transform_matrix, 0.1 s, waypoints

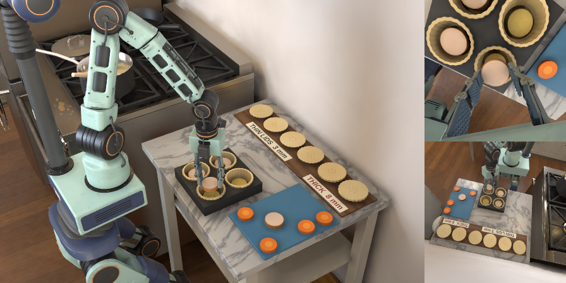R 298 -152 891, 0 0 -100, 65 -76 0, 53. Base. Camera -293 -1140 1941, 41 67 -62, 83 -55 -4
matrix: 0.759 0.651 0.000 0.298 0.651 -0.759 -0.004 -0.152 -0.003 0.003 -1.000 0.891; gripper: 0.053
base: 0.000 0.000 0.000

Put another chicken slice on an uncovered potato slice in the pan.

matrix: 0.759 0.651 0.007 0.301 0.651 -0.759 -0.005 -0.151 0.002 0.008 -1.000 0.882; gripper: 0.051
base: 0.000 0.001 0.000
